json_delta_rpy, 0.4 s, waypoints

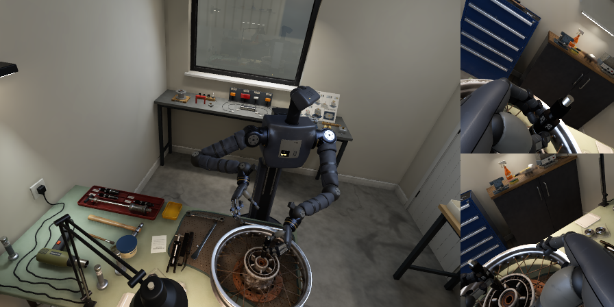R 499 -301 303, 71 41 -57, 50 -86 0, 96, tips 15 -12 123, 24 105 124, 6 106 125, -10 40 66, -21 39 60. L 645 -229 241, 16 -91 -37, -98 -17 0, 17, tips 15 -31 124, 24 -64 125, 6 -63 124, -10 -42 56, -22 -41 51. Base. Camera 1316 -570 1157, -83 16 -54, 12 99 11

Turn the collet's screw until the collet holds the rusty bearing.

{"right": {"position": {"x": -1.1, "y": -0.1, "z": 0.7}, "rotation": {"roll": -0.1, "pitch": -0.1, "yaw": 0.0}, "thumb": {"thumb_x": -0.2, "thumb_y": 0.3, "thumb_z": 0.1}, "index": {"index_x": -0.8, "index_y": 0.3, "index_z": -0.1}, "middle": {"middle_x": 0.1, "middle_y": 0.0, "middle_z": 0.0}, "ring": {"ring_x": 0.0, "ring_y": 0.1, "ring_z": -0.2}, "little": {"little_x": 0.1, "little_y": 0.4, "little_z": 0.0}}, "left": {"position": {"x": 0.1, "y": -0.2, "z": -27.7}, "rotation": {"roll": -0.1, "pitch": 0.0, "yaw": 0.2}, "grip": 0.03, "thumb": {"thumb_x": 3.9, "thumb_y": -31.0, "thumb_z": -12.9}, "index": {"index_x": -2.3, "index_y": 16.5, "index_z": -5.8}, "middle": {"middle_x": -0.6, "middle_y": 13.0, "middle_z": -5.8}, "ring": {"ring_x": -0.2, "ring_y": 0.3, "ring_z": 0.0}, "little": {"little_x": 0.6, "little_y": 0.7, "little_z": 0.2}}, "base": {"forward": 0.2, "left": 0.0, "turn_left": 0.0}}
